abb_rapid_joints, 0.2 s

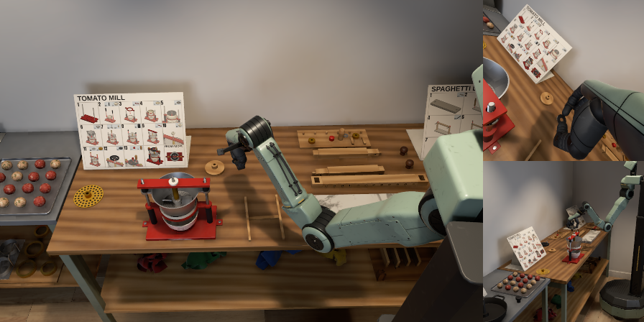R joints -55 32 107 -20 -106 22, 476 474 1023, 1 0 -100, 93 37 1, 7, tips 22 37 129, 24 72 131, 8 54 79, -14 50 69. Torso joints 623. Base. Camera -423 374 1948, 70 7 -72, 8 -100 -2
MoveAbsJ [-55.0,32.5,107.5,-20.4,-106.1,21.6], vmax, fine, tool0;
g_MoveTo 6.7;
Set_thumb [22.3,36.9,129.1];
Set_index [24.1,71.9,131.3];
Set_middle [8.4,53.5,78.6];
Set_ring [-13.5,50.3,69.5];
Set_torso [622.9];
Set_base [0.0,0.0,0.0];

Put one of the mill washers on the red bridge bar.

MoveAbsJ [-60.1,35.2,106.5,-22.5,-109.1,23.1], vmax, fine, tool0;
g_MoveTo 0.0;
Set_thumb [22.6,41.1,127.4];
Set_index [25.0,67.0,129.0];
Set_middle [8.3,53.6,79.1];
Set_ring [-13.5,50.4,69.8];
